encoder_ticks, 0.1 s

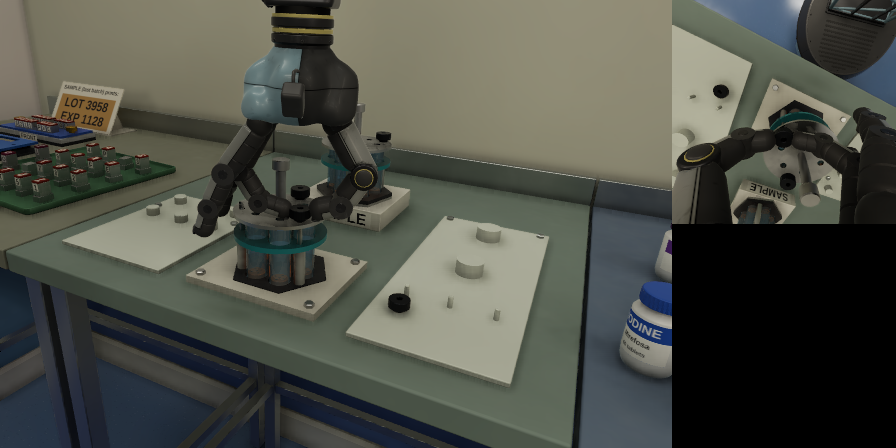R joints 34 75 -10 116 139 14 85, 383 -320 93, 0 0 -100, -15 99 0, 18, tips 0 -22 157, 30 97 176, 0 19 160, -30 97 175. Torso joints 953. Camera -119 -462 295, 91 18 -37, 21 -98 4
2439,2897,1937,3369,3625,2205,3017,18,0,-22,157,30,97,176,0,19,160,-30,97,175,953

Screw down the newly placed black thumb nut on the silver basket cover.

2443,2897,1938,3370,3616,2209,3011,4,0,-23,157,30,99,175,0,18,160,-30,102,172,953
